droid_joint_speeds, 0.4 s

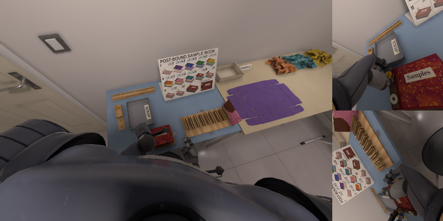R joints 6 41 -97 121 122 74 63, 263 -62 125, 82 58 3, 26 -33 -91, 16, tips 15 32 125, 24 62 125, 7 63 126, -9 40 66, -21 39 59. L joints -29 15 -35 128 -41 -87 76, 265 170 75, 0 0 -100, -75 -66 0, 18, tips 15 -29 124, 23 -63 125, 6 -63 125, -10 -40 62, -21 -39 56. Torso joints 845. Base. Head 13 63. Camera 111 14 736, 44 11 -89, 23 -97 0

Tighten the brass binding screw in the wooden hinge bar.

[0.00, 0.00, 0.00, 0.00, 0.00, 0.00, 0.00, 0.84, 0.000, 0.000, 0.000, 0.000, 0.000, 0.000, 0.000, 0.000, 0.000, 0.000, 0.000, 0.000, 0.000, 0.000, 0.000, 0.09, 0.99, -0.13, 0.20, 0.81, 0.88, -0.68, 0.97, 0.000, 0.000, 0.000, 0.000, 0.000, 0.000, 0.000, 0.000, 0.000, 0.000, 0.000, -0.004, -0.001, 0.000, -0.007, 0.000, 0.000, 0.000, 0.000, 0.00, 0.00]
